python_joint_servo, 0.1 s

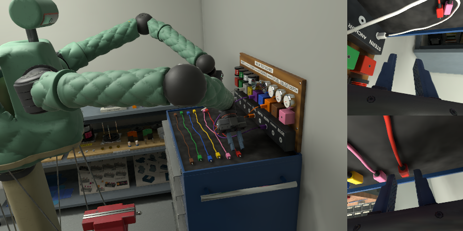R joints 98 43 -118 101 -108 106 -24, 768 -369 30, -9 -69 -72, 99 -13 0, 28. L joints 109 18 -118 96 70 -93 128, 867 58 164, 44 54 -72, -77 64 0, 28. Torso joints 760. Camera 293 -1282 587, 22 90 -37, 96 -28 -10
right.servo_j([1.705, 0.742, -2.064, 1.756, -1.877, 1.854, -0.427])
right.gripper.move(0.028)
left.servo_j([1.901, 0.309, -2.054, 1.677, 1.220, -1.623, 2.230])
left.gripper.move(0.028)
torso.move(0.760)

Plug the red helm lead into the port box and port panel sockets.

right.servo_j([1.693, 0.748, -2.070, 1.753, -1.891, 1.842, -0.429])
